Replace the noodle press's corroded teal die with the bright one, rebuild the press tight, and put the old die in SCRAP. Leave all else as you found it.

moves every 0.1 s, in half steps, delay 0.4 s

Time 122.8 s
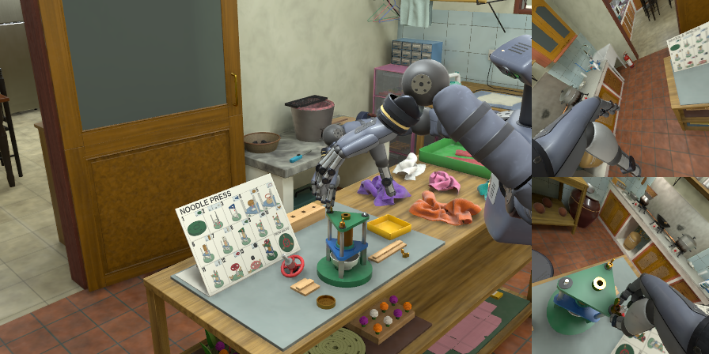C522 R543686658500600500475500403010t515530625i515564625m506543574r490540566l479539560e621634703 L536598487500600500597500474096t515512623i521394624m504394625r487393622l472396602e615598448

R505486506503608500500i500500501
R507486505501616501500t501500500i500501500
R501486501499606501500e581474552
R497488497499592501500e557466535
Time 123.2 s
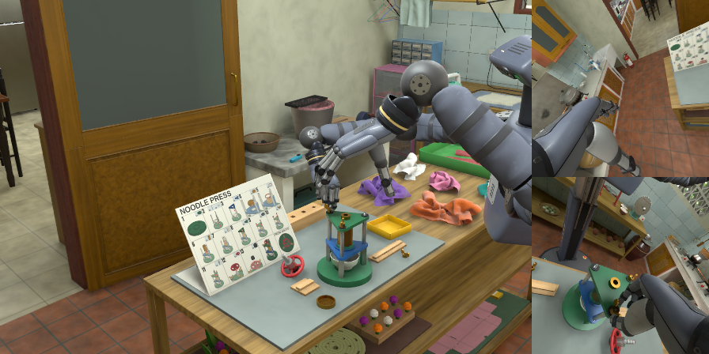C522 R542685657500600499532499405010t515529625i515563625m506543574r490540566l479539560e608634693 L535598486500600500597500474096t515512623i521394624m504394625r487393622l472396602e615598448

R499490496500584500500e547466525
R500492497499578501500e534472518
R500492500499576501500e518482508
R501492501500574500500e505480503
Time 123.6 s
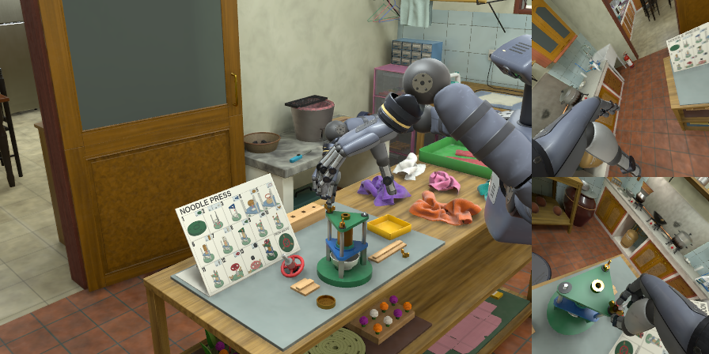C522 R543683658500600500453501412008t514530625i515563625m506543574r490540566l479539560e626630706 L537598487500600500597500474096t515512623i521394624m504394625r487393622l472396602e615597448

R501496501500576500500e492482499
R499498499500580500500
R497498497500584500500
R497500500500596500500
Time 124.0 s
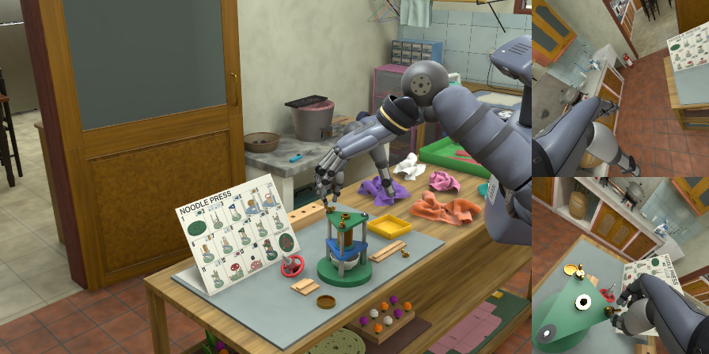C522 R543681658500600500411500454009t515530625i515563625m506544574r490540566l479539560e633625710 L536598486500600500597500474096t515512623i521394624m504394625r487393622l472396602e615598448

R499502501500610500500e425504457
R500500500500618500500
R500502500501620499500
R500510497500618497500e415498428
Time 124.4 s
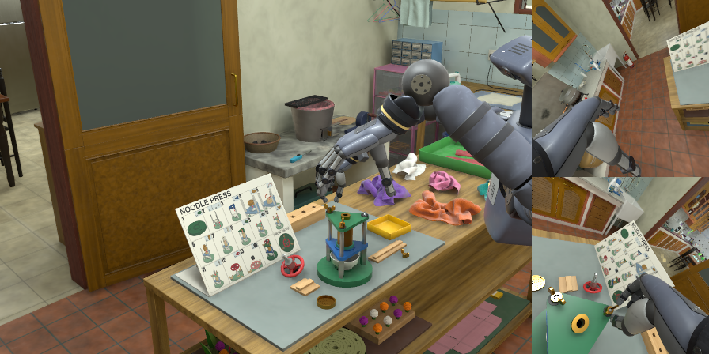C522 R543680658500600500401500513009t515530625i515563625m506544574r490540566l479539560e629623708 L536598486500600500597500474096t515512623i521394624m504394625r487393622l472396602e615598449

R500516497500608497500e425464428 Le500502500
R500522500501568499500e452464449
R501526501501518499500e483488481
R503520503500456497500e519494521
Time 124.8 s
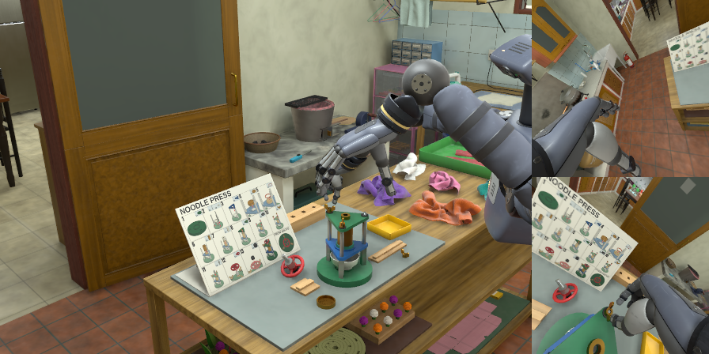C522 R543680658499600499445500584009t515530625i515563625m506544574r490540566l479539560e612625697 L536598486500600500597500474096t515512623i521394624m504394625r487393622l472396602e615598448

R503508503499406499500
R504502502499386501500
R503500500500382500500
R501500499500382500500
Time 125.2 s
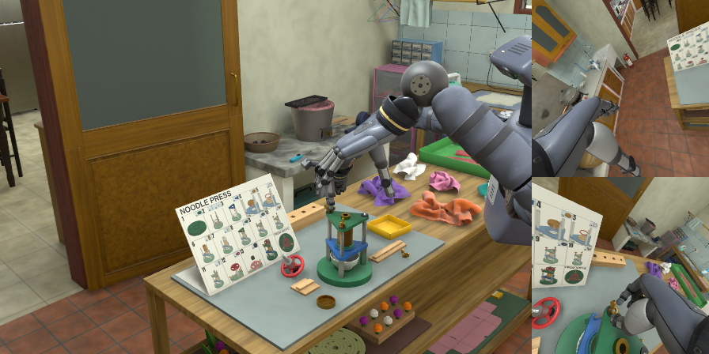C522 R543685658500600500493500600009t515530625i515563625m506544574r490540566l479539560e601620687 L536598486500600500597500474096t515512623i521394624m504394625r487393622l472396602e614598448

R500500500500384500500e585494553
R501498501499400501500t498500499
R501498501499416501500
R500498500499424501500e528490513
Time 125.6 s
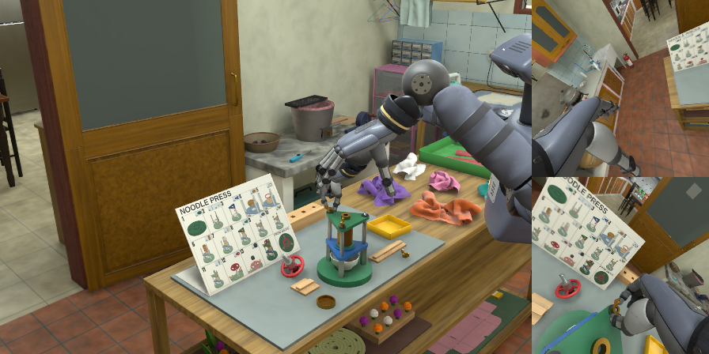C522 R543686658501600500424500565009t516530625i515564625m506544574r490540566l479539560e615618700 L536598486500600500597500474096t515512623i521394624m504394625r487393622l472396602e614598448

R500498500499430501500
R499498501499434501500
R499498501499436501500
R499498501500434500500t498501500e494536500
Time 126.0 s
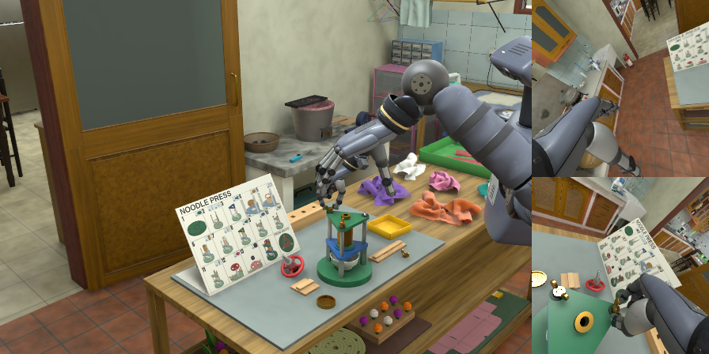C522 R543686658501600501400501495009t516530624i515564625m506544574r490540566l479539560e629617708 L536598487500600500597500474096t515512623i521394624m504394625r487393622l472396602e615598449

R500498500500428500500e486560494
R500500500500422500500e473570484
R500500500500414500500i499498500e456564472
R500500500500400500500
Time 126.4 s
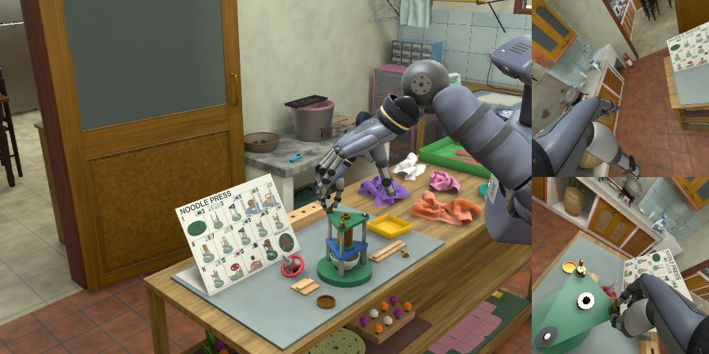C522 R543686658500600500415500447010t515529624i515564625m506544574r490540566l479539560e630617708 L536598486500600500597500474096t515512623i521394624m504394625r487393622l472396602e614598448

R500500500500388500500i500498500
R500500500500382500500t499501500e407494428
R500500500500396500500
R500498500503442500500i500498499
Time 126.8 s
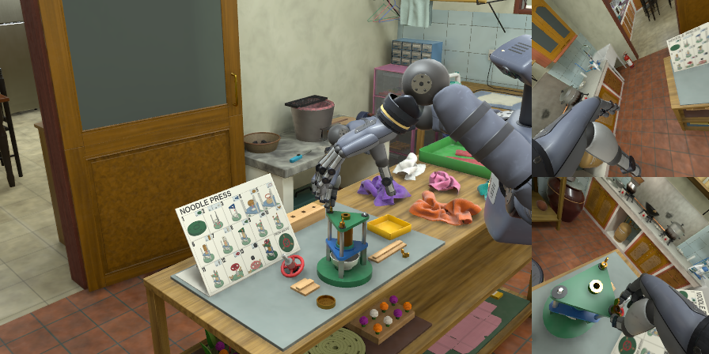C522 R543686658500600500459501409010t515530624i515565626m506544574r490540566l479539560e624631705 L536598487500600500597500474096t515512623i521394624m504394625r487393622l472396602e615598448

R501498501503482500500t499501500
R503500503
hold
hold
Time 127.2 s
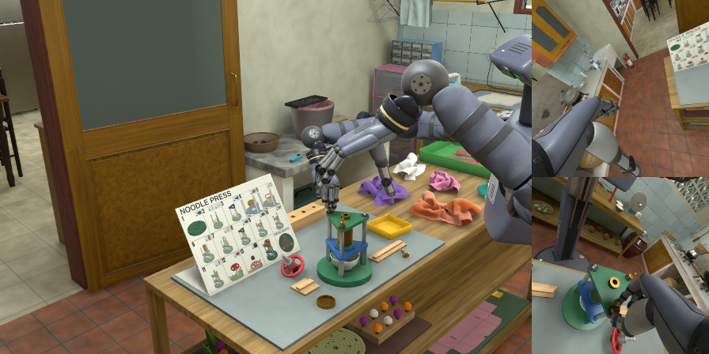C522 R543686658500600499540499408009t515529624i515564626m506543574r490540566l479539560e606632691 L536598486500600500597500474096t515512623i521394624m504394625r487393622l472396602e614598448

Rt500502500
R500500500
hold
hold
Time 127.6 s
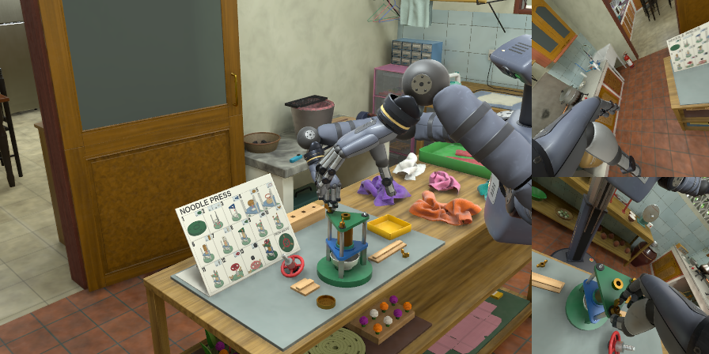C522 R543686658500600500547500412009t514529625i515564625m506543574r490540566l479539560e604632689 L536598487500600500597500474096t515512623i521394624m504394625r487393622l472396602e614598448

hold
Ri500499500
hold
hold
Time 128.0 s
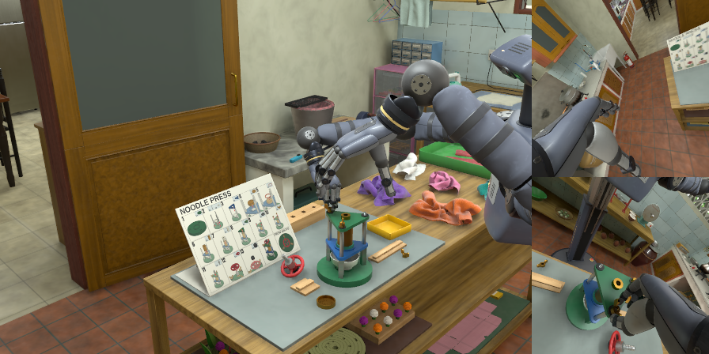C522 R543686658500600500547500412009t515530625i515564625m506543574r490540566l479539560e604632689 L536598486500600500597500474096t515512623i521394624m504394625r487393622l472396602e614598448

R500494500500548500500t501501500
R500490500500598500500t501501499
R503486503500616500500i500501500e590492575
R503482503499616501500t500499500i500501500e591476566
R501484499499604501500e576468550
R500488497499588501500e556468533
